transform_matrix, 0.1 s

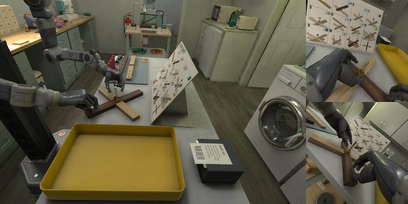R 380 -179 843, 46 21 -86, 78 36 50, 11, tips 15 34 125, 24 60 126, 6 60 125, -10 40 66, -21 39 60. L 469 -63 872, 18 -81 -56, -98 -18 -6, 29, tips 15 -16 124, 15 -76 126, 6 -43 72, -10 -41 64, -21 -39 57. Base. Camera 615 -716 1276, 6 81 -58, 100 -2 6
right matrix: -0.419 0.783 0.460 0.380 0.908 0.363 0.209 -0.179 -0.003 0.505 -0.863 0.843; gripper: 0.011; thumb: 0.015 0.034 0.125; index: 0.024 0.060 0.126; middle: 0.006 0.060 0.125; ring: -0.010 0.040 0.066; little: -0.021 0.039 0.060
left matrix: 0.048 -0.982 0.181 0.469 -0.562 -0.176 -0.808 -0.063 0.826 -0.062 -0.560 0.872; gripper: 0.029; thumb: 0.015 -0.016 0.124; index: 0.015 -0.076 0.126; middle: 0.006 -0.043 0.072; ring: -0.010 -0.041 0.064; little: -0.021 -0.039 0.057
base: 0.000 0.000 0.000

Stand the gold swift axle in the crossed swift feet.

right matrix: -0.420 0.786 0.454 0.379 0.908 0.366 0.206 -0.180 -0.005 0.499 -0.867 0.838; gripper: 0.025; thumb: 0.013 0.020 0.127; index: 0.023 0.060 0.125; ring: -0.010 0.040 0.067
left matrix: 0.049 -0.983 0.179 0.467 -0.561 -0.176 -0.809 -0.051 0.826 -0.061 -0.560 0.896; thumb: 0.015 -0.017 0.124; middle: 0.006 -0.043 0.074; ring: -0.010 -0.040 0.065; little: -0.021 -0.039 0.059
